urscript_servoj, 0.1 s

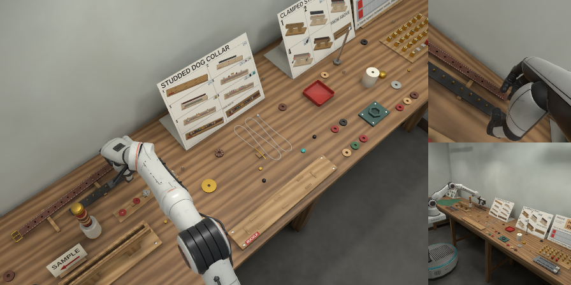R joints 12 47 72 22 28 -44, 863 -100 66, 8 4 -100, 100 5 8, 24, tips 24 35 154, 24 98 156, 9 62 105, -14 57 94, -30 56 84. Torso joints 513. Base. Camera 113 120 1361, 39 -36 -85, -68 -73 0
servoj([0.2078, 0.8152, 1.2511, 0.3778, 0.4836, -0.7623])
rq_move(211)
set_thumb([0.024, 0.035, 0.154])
set_index([0.024, 0.098, 0.156])
set_middle([0.009, 0.062, 0.105])
set_ring([-0.014, 0.057, 0.094])
set_little([-0.030, 0.056, 0.084])
set_torso([0.513])
set_base([0.000, 0.000, 0.0000])

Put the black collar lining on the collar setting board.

servoj([0.1661, 0.8133, 1.2894, 0.3950, 0.4330, -0.7202])
rq_move(210)
set_ring([-0.014, 0.056, 0.094])
